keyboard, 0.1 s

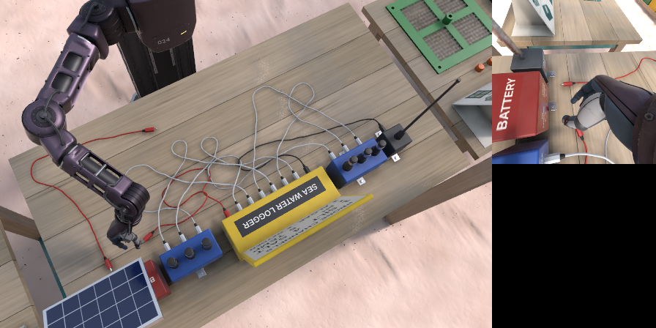R -247 1135 135, 33 83 -44, -93 37 1, 15, tips 12 20 104, 12 59 106, 6 36 62, -8 34 56, -18 33 50. Base. Camera 1231, 5 95 31, 100 -6 0

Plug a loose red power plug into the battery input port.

> a17 f3 w2 q7 j4 x1
